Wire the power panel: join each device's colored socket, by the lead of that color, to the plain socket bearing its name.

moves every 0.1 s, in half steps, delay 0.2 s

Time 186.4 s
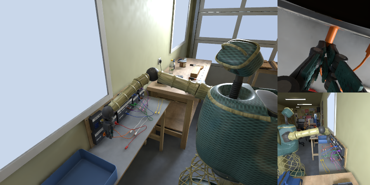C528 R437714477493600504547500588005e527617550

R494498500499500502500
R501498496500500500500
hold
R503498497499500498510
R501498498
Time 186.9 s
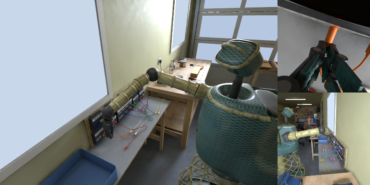C528 R437714477493600504547500588005e527617550

R498498499500500500500
R498500499
hold
hold
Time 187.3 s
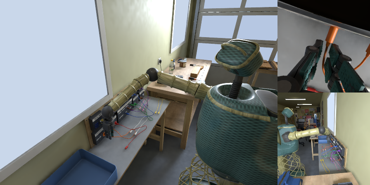C528 R437714477494600503547500588016e527618550

hold
R510490494
R522480489500496500500
R543472487500480500500e518480524
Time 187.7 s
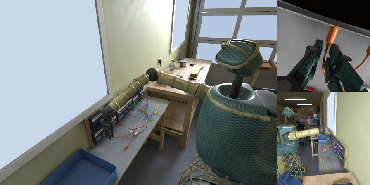C528 R437714477494600504547500588016e527617549

R564474486500460500540e525482536
R573484491498444499500e530488543
R572492493499434498500e530494543
R568500496501430498500e526504540
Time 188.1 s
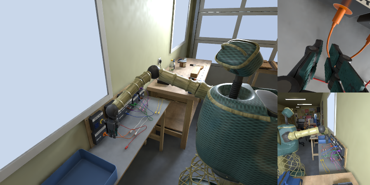C528 R448709474493600502528500596022e530613554

R561504498501428498500e521510535
R552508498499428498500e519512530
R547508496499428498500e516512525
R545508494501428498500e513510520
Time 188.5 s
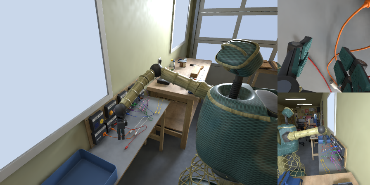C528 R461709473493600499476500597056e536613563

R544508489501432498500e508512515
R544514485501438498500e504514509
R537520485501448498500e500516506
R524524488500468500500
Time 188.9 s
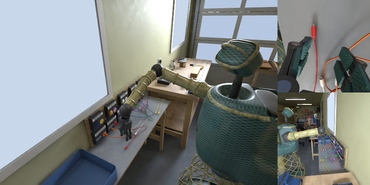C528 R471711472496600496431500572056e539616567

R512524493500486500500
R505516497
hold
R501498498500500500500
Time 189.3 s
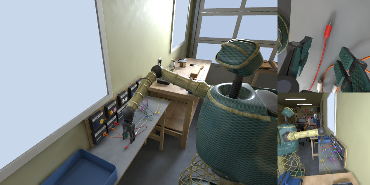C528 R476716470497600496417500556056e539618568

hold
R498502499500500500462
R498516499
R500532500e495518496
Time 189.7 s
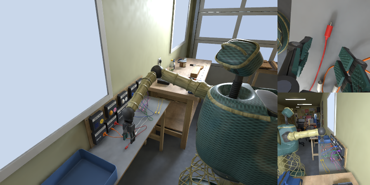C528 R476716470497600496417500556056e538619568

R502540499500502500500e493526496
R502538501e493524496
R500530500e493520496
R501522498
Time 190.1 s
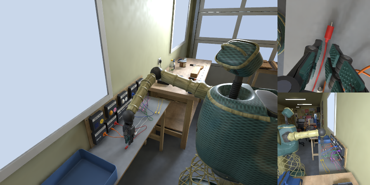C528 R476723470497600496418500557018e537622567

R501516498500500500500
R501512498
hold
R501502498500500500482
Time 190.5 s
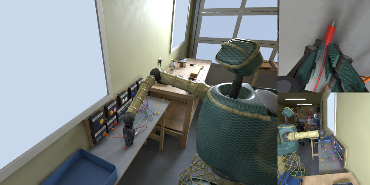C528 R476728470497600496418500557018e536625567

hold
hold
hold
hold
